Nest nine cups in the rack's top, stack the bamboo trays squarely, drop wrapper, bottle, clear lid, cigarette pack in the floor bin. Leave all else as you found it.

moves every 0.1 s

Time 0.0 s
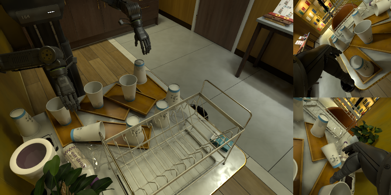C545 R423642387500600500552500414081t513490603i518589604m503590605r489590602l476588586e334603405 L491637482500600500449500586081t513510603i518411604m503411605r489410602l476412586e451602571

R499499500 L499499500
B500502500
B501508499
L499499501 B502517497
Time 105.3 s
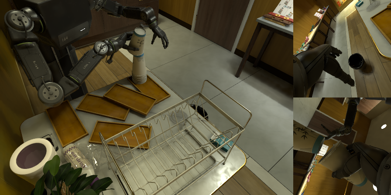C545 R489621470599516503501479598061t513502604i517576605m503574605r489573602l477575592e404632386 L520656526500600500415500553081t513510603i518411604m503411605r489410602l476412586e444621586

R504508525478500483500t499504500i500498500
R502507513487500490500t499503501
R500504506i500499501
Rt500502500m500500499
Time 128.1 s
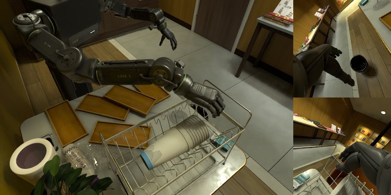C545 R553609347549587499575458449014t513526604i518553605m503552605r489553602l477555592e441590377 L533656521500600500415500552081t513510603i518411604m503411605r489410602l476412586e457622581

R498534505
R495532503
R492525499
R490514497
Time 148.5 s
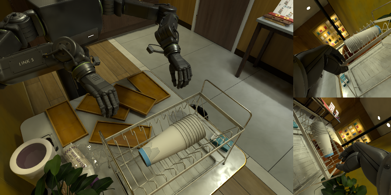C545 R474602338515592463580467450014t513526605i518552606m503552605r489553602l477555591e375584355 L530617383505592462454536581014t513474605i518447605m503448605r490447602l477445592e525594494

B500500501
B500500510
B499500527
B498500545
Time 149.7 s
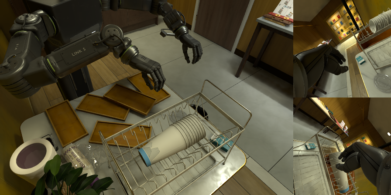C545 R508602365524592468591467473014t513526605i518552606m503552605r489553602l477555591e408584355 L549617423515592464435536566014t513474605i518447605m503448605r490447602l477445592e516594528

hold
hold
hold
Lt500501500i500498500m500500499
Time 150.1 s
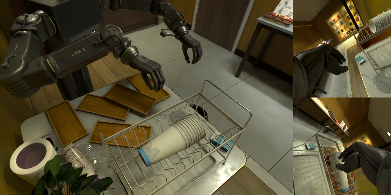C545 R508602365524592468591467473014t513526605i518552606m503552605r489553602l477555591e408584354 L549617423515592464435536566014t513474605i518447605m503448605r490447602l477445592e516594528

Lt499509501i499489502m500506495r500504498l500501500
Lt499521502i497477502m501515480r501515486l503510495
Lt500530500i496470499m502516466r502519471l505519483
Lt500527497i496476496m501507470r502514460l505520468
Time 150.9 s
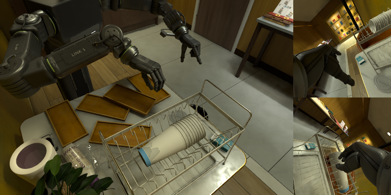C545 R508602365524592468591467473014t513526605i518552606m503552605r489553602l477555591e408584354 L549617423515592464435536566060t513510603i513413605m505464563r492467558l482467552e516594528

hold
hold
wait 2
L491506503501504500500t500493502i500503501
L482514506501508500500t500489499i500508498
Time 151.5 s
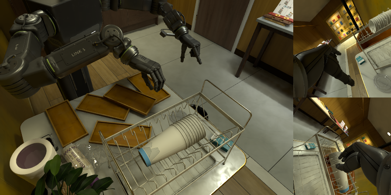C545 R508602365524592468591467473014t513526605i518552606m503552605r489553602l477555591e408584354 L549617423514592465435536567058t512509604i513414605m505463562r492466556l483467550e516594529

L470525510502514499500t500486493i500512492
L460533513503519499500t500488488i500511488
L453539515503523499500t500491488i500510489
L449543515503525499500t501489493i501510494
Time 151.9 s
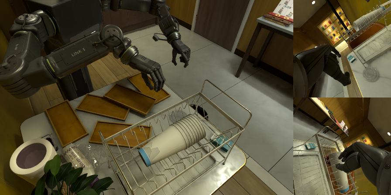C545 R508602365524592468591467473014t513526605i518552606m503552605r489553602l477555591e408584355 L537627426509593465450534580033t513492594i513430594m505463562r492466556l483467550e514598536

L448544516503526498500t501489497i501510498
L447545516504526498500t500495499i500502498e494505516
L447545516504526498500t501488496i502512495m500500498r500500498l500500499e495504513
L446545516503526498500t500499500i500502500m500501500r499500500l500501500e497502507
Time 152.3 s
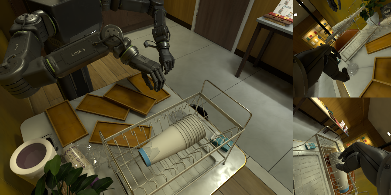C545 R508602365524592468591467473014t513526605i518552606m503552605r489553602l477555591e408584354 L519643432501595468477532592017t513481590i514440590m505463562r492466555l482467550e511601542

L446545516503526498500m500500501r500500501e498503504
L446544516503526498500t500501501i500502501m500500501r500500501e499504501
L446545516503526498500t501501500i500499500e501504495
L447545516503526497500e502504490
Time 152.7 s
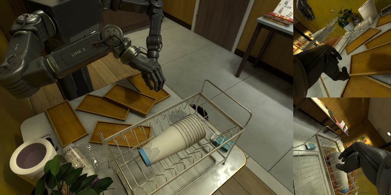C545 R508602365524592468591467473014t513526605i518552606m503552605r489553602l477555591e408584355 L501658437495596471507529595015t514480590i514443591m505464562r492466556l482468550e510602543

L450545515502525497500t500501500i500498501e503506486
L455544513502522497500e503508483
L468540510501516498500e502510483
L481532506e501509486
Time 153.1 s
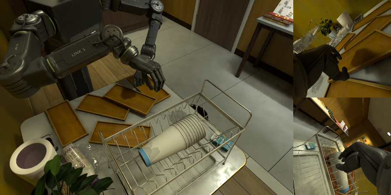C545 R508602365524592468591467473014t513526604i518552606m503552605r489553602l477555591e408584355 L486674442491596475533526591016t514481590i514441592m505464562r492466556l482468550e511605539

L491521502e500507490
Le500504494
hold
hold
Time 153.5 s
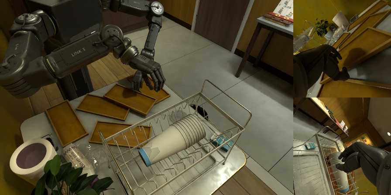C545 R508602365524592468591467473014t513526605i518552606m503552605r489553602l477555591e408584355 L484679442491597476535526590016t514481590i514441592m505464562r492466556l482468550e511607536

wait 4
L499500500
hold
hold
hold
L498505500500501500500t500497500i500503500
L498512501t500495500i500505500
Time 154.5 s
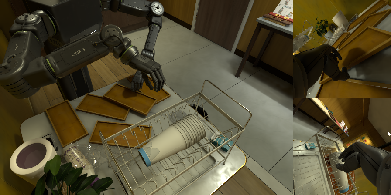C545 R508602365524592468591467473014t513526604i518552606m503552605r489553602l477555591e408584355 L484680442490597476536526590014t514480590i514442592m505464562r492466556l482468550e511607536

L498516501i500505500
L499516501i501505500
L499511501t501498500i501505500
L499505501i501505500
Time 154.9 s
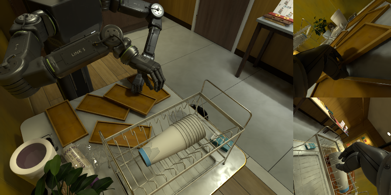C545 R507602365524592468591467473014t513526605i518552606m503552605r489553602l477555591e408584355 L484685442490597476536526590007t514475590i515449592m505464562r492466556l482468550e511608534

L499502501t500497500i500505500
L498501500500500500500t500497500i500505500
L498500500t500496500i500505500
Li501505499
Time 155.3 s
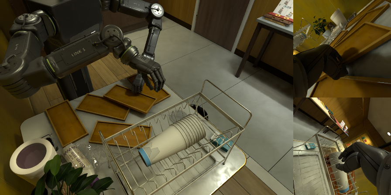C545 R508602364524592468591467473014t513526605i518552606m503552605r489553602l477555591e408584355 L484685442490597476536526590001t515472591i516454592m505464562r492466556l482468550e511608534

Lt500496500i501504499
Lt501495497i501506496m500500499r500500499l500499499
Lt501488493i502511492m500500497r500500497l500500498
L498499500t503483489i504516488l501500498
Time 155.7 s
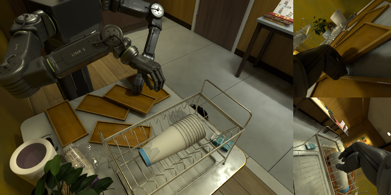C545 R508602365524592468591467473014t513526605i518552606m503552605r489553602l477555591e408584355 L484685442490597476536526590000t515471590i516455591m505464560r492466553l482467548e511609534

Lm500500497r500500497l501500498
Lt503482489i504517488m500500497l501500498
Lr500500498l500500498
Lm500500497r500500498l500500498
L501493502500501500500
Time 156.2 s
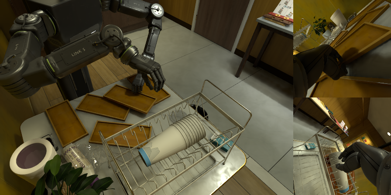C545 R508602365524592468591467473014t513526605i518552606m503552605r489553602l477555591e408584355 L484685442490597476536526590000t514471591i516456592m505464557r492467551l482467546e511609534

L505482505500503500500m500500497r500500498l500499498
L518474514500507500500e494497526
L534470527500515500500e488502536
L547469539500521500500m500499499r500499499l500499499
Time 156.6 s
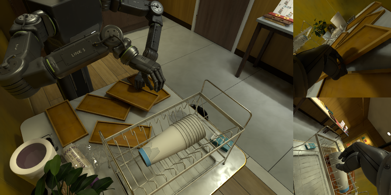C545 R508602364524592468591467473014t513526605i518552606m503552605r489553602l477555591e408584355 L490679446489597478543524587000t514471591i516455592m505464554r492467549l482466544e510607541

L555469545499525501500
L554478544499525501500
L549494539499522501500
L537511529499517501500r500499499l500499499
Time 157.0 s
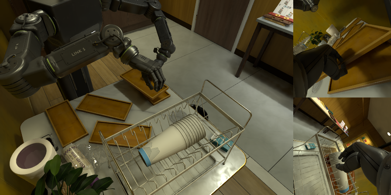C545 R508602365524592468591467473014t513526605i518552606m503552605r489553602l477555591e408584355 L508671461483597481565525571000t514471591i516455592m505463553r492466548l482465543e507606547

L521525517
L508526508e502511486
L501518503
L499508501i504517486r499499499
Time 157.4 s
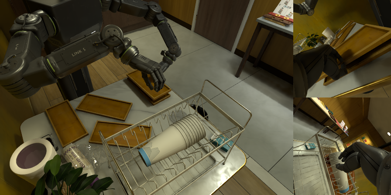C545 R508602365524592468591467473014t513526604i518552606m503552605r489553602l477555591e408584355 L513679465481596482571526565000t514471591i516455592m505463553r492465547l482465542e507610544

hold
hold
hold
L501509499502501502500
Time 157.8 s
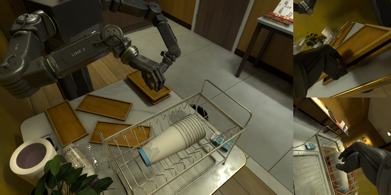C545 R508602365524592468591467473014t513526605i518552606m503552605r489553602l477555591e408584355 L513680465481597482571526566000t514471591i516455592m505463553r491464547l482464542e508610544

L503516498504502504500
L502516498
hold
hold
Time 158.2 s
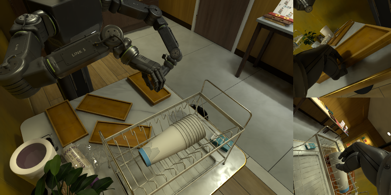C545 R508602365524592468591467473014t513526605i518552606m503552605r489553602l477555591e408584355 L514684465477596486571526565000t514471591i516455592m505463553r491464547l482464542e508613539

L499499501
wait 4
L500499500
hold
hold
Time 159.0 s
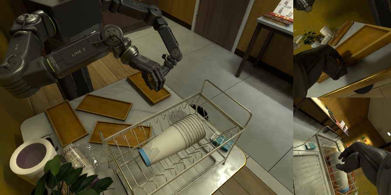C545 R508602365524592468591467473014t513526605i518552606m503552605r489553602l477555591e408584355 L514685465477596486571526565000t514471591i516455592m505463553r491464547l482464542e508613539

hold
Lt502490495i502510494
L499498500t500500501i500501500
L499497500t500501500i500499500
L498495500t500502500i500498500
L495487499500499500500t500502499i500498499
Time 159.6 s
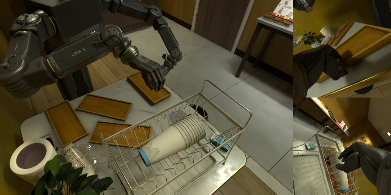C545 R508602365524592468591467473014t513526605i518552606m503552605r489553602l477555591e408584355 L514684465477596486571526565002t514473591i516454593m505463553r491464547l482464542e508613539

L489480496500497500500t500503499i500497499
L472480487500492499500t500508500i499490500m500501503r500501503l500501503
L455487478500487499500t499511500i498486500m500500505
L442494472499483499500t500507500m500500505r500501506l501502504e497496512
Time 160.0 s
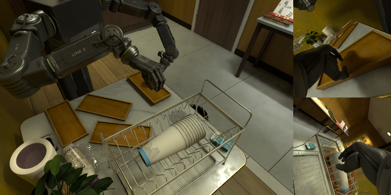C545 R508602365524592468591467473014t513526605i518552606m503552605r489553602l477555591e408584355 L507678461480597485566525571014t514481591i515444592m505463556r491465549l481465545e507610544

L437497470499481499500t500502500i499495499m500500505r500501503l500501502e499497505
L435498469498481499500t500499500m500500504r500500502l501502503e504495495
L436498469498481499500m500500503r500500502e510491482
L442497472498484500500l501501502e512491475
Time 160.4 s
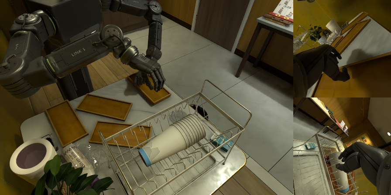C545 R508602365524592468591467473014t513526605i518552606m503552605r489553602l477555591e408584355 L486678451486597481549523584019t514482591i514439591m505463561r491466553l482468548e509608543

L449495477498487501500r500500502e503508481
L455495480498489501500r500500502
L454497479498488500500l500499501
L449498475498485498500
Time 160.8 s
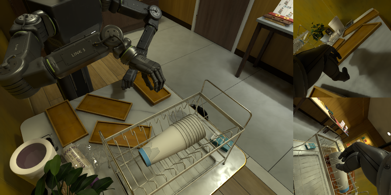C545 R508602365524592468591467473014t513526605i518552606m503552605r489553602l477555591e408584355 L469677443488597478537525589018t514482591i514439591m505463562r491466555l482468549e507616539

L444500471499482498500
L443502469499480498500
L453507474499483499500
L469515484499488499500
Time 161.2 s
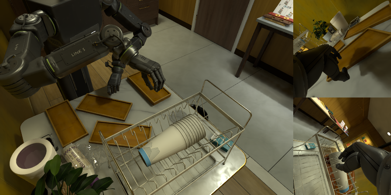C545 R507602364524592468591467473014t513526605i518552606m503552605r489553602l477555591e408584355 L451678433494597476519525595018t514482591i514439591m505463562r491466555l482467550e490639533

L484518493
hold
L498506500
hold
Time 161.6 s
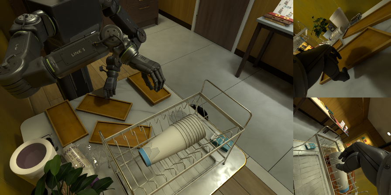C545 R508602365524592468591467473014t513526605i518552606m503552605r489553602l477555591e408584355 L447683431496597475514525596018t514482591i514439591m505463562r491466555l482467550e484644532

hold
hold
L499506501t500497500i500503500
L499512502t501495500i501505500
L500517503i501505500
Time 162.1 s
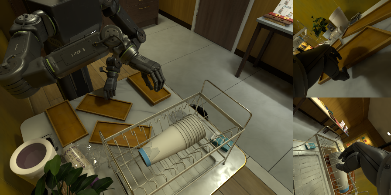C545 R508602364524592468591467473014t513526605i518552606m503552605r489553602l477555591e408584355 L447685431496597475514525596015t514480591i514442591m505463562r491466555l482467550e483645532

L500517503499500500500i500505500
Lt500498500i500505500
Lt500498500i501505500
Lt500497500i501505500
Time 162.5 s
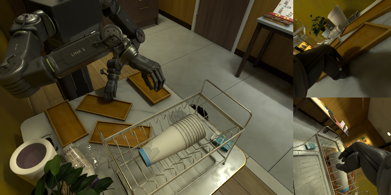C545 R507602365524592468591467473014t513526605i518552606m503552605r489553602l477555591e408584355 L447688431496597474514526595008t514476590i515448592m505463562r491466555l482467550e482645533

Lt500497500i500505500
L500501500t500497500i500505500
L500500500t500496500i500505500
Li500505500
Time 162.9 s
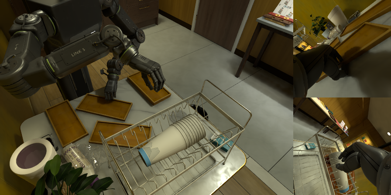C545 R507602364524592468591467473014t513526605i518552606m503552605r489553602l477555591e408584355 L447688431496597474514526595002t514473590i515453592m505463562r491466555l482467550e482645533

Lt500496500i500505500
Lt501498499i501503499
Lt501491495i502509494m500500498r500500498l500500498
Lt502484490i503514489m500500497
Lt502483489i503515488r500500498l501500498
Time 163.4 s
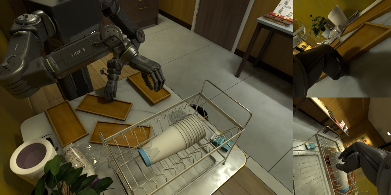C545 R508602364524592468591467473014t513526605i518552606m503552605r489553602l477555591e408584355 L447688431496597474514526595000t514471590i516455591m506463559r491466554l482467548e482645533

Lt503482489i504517488m500500497r500500498l501499498
Lr500500498
L499493501m500500497r500500498l500500498
L499480501500501499500r500500498l500500498
L500460501500505500500
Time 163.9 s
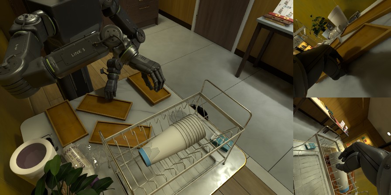C545 R508602364524592468591467473014t513526605i518552606m503552605r489553602l477555591e408584355 L447686431496597474515526596000t514471591i516455592m506463556r492466551l482466546e483645533

L502442501500510500500m500500498r500500498l500499498e535475488
L513438508500514500500e548459493
L531447518500518500500m500500498r500499498l500499498
L549464527500519500500
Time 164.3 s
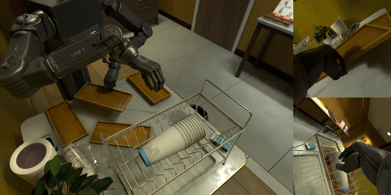C545 R507602364524592468590467473014t513526605i518552606m503552605r489553602l477555591e408584355 L451668434493597476528525592000t514471591i516455592m506463554r492466549l482465544e497633532

L562480534500519500500
L569491536500517501500
L573495536499515501500m500499499r500499499
L575496535499513501500
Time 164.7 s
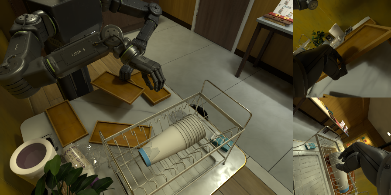C545 R508602365524592468591467473014t513526605i518552606m503552605r489553602l477555591e408584355 L472664446488597479548524584000t514471591i516455592m506463553r492465548l482465543e509608543

L574496535499514500500
L572497536499515500500
L570497536498516501500
L565505534499515501500
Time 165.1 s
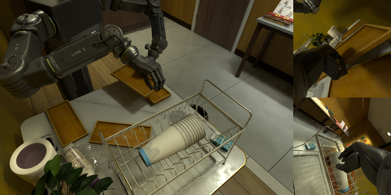C545 R508602365524592468591467473014t513526605i518552606m503552605r489553602l477555591e408584355 L497663458484597481562525575000t514471591i516455592m506462552r492464547l482465543e507603551

L556517529499513501500
L540529521500510500500
L523534512
L509530505
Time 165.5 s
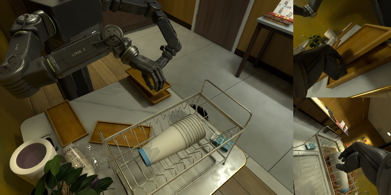C545 R508602365524592468591467473014t513526605i518552606m503552605r489553602l477555591e408584355 L513671466481596482570526566000t514471591i516455592m506462552r492464547l482465543e507608547

L502518502
hold
hold
hold
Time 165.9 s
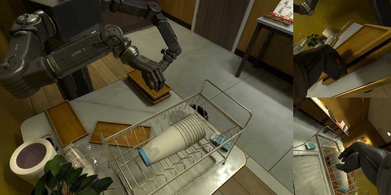C545 R508602365524592468591467473014t513526604i518552606m503552605r489553602l477555591e408584355 L514676466481597482571526566000t514471591i516455592m506462552r492464547l482465543e507610546

hold
L499508499500500502500e502503492
L499516498500501503500
L500515498
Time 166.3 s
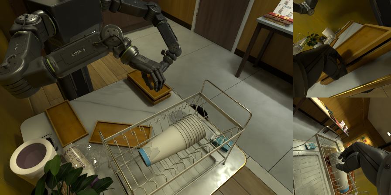C545 R508602365524592468591467473014t513526605i518552606m503552605r489553602l477555591e408584355 L513679466480596483571527566000t514471591i516455592m506462552r492464547l482465543e507611544

hold
hold
hold
hold
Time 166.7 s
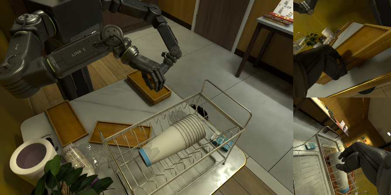C545 R508602365524592468591467473014t513526605i518552606m503552605r489553602l477555591e408584355 L514681465479596483571527565000t514471591i516455592m506462552r492464547l482465543e507612542

L499499500
Lt502490495i502509495
Lt500499500i500501500
L499498500t500501500i500499500
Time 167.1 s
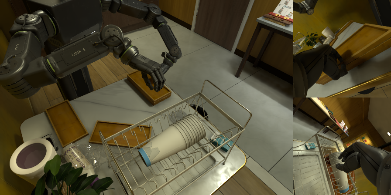C545 R508602365524592468591467473014t513526605i518552606m503552605r489553602l477555591e408584355 L514681465479596483571527565001t514472591i516455593m506462552r492464547l482465543e507612542

L499497500t500502500i500498500
L496491499t500502499i500498499
L491482496t500503499i500497499
L478479487t500508501i499490500m500501504r500500501l500501503
